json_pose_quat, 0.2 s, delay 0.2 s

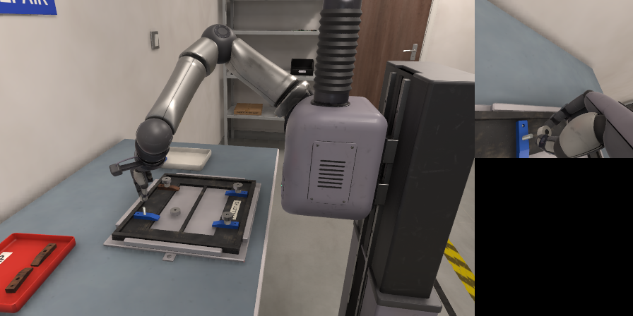R 457 -37 71, 0 0 -100, 69 -73 0, 5, tips 12 27 104, 13 50 106, 6 38 53, -8 35 48. Base. Camera 124 589 458, 15 -91 -40, -99 -16 0
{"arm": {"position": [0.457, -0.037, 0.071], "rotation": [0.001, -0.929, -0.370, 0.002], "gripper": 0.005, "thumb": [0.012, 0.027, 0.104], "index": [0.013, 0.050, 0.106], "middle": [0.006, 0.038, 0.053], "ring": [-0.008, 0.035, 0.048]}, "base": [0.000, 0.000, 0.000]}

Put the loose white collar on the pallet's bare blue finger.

{"arm": {"position": [0.457, -0.035, 0.071], "rotation": [0.001, -0.926, -0.378, 0.002], "gripper": 0.000, "thumb": [0.013, 0.037, 0.102], "index": [0.014, 0.040, 0.102], "middle": [0.006, 0.038, 0.052], "ring": [-0.009, 0.036, 0.047]}}
